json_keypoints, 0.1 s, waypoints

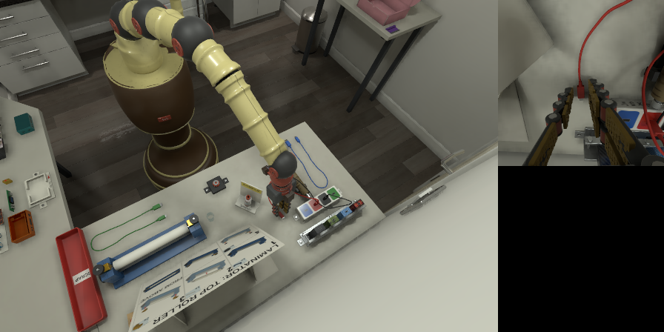R 823 309 857, 19 5 -98, -28 96 0, 25. Base. Camera 1048 52 1757, -43 21 -88, 37 93 4
{"arm": {"points": [801.1, 303.5, 974.7, 829.5, 287.6, 857.0, 817.1, 330.9, 856.8]}, "base": [0.0, 0.0, 0.000]}

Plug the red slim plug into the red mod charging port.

{"arm": {"points": [800.1, 303.5, 961.2, 829.1, 287.6, 843.7, 817.0, 330.9, 843.4]}, "base": [-0.2, -0.1, 0.000]}
